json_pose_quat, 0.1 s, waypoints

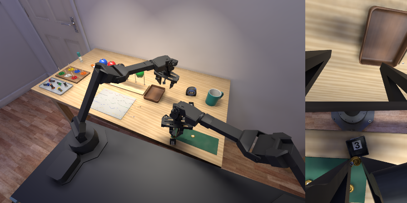R 256 52 56, -8 -3 -100, -24 97 -1, 14. L 540 197 132, 21 4 -98, 16 98 8, 66. Camera -132 29 707, 64 25 -73, 36 -93 0
{"right": {"position": [0.256, 0.052, 0.056], "rotation": [0.041, 0.121, -0.992, 0.008], "gripper": 0.014}, "left": {"position": [0.540, 0.197, 0.132], "rotation": [0.105, 0.083, 0.990, 0.031], "gripper": 0.066}}

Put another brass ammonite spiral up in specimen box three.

{"right": {"position": [0.256, 0.053, 0.054], "rotation": [0.040, 0.119, -0.992, 0.008], "gripper": 0.011}, "left": {"position": [0.540, 0.197, 0.131], "rotation": [0.102, 0.083, 0.991, 0.030]}}
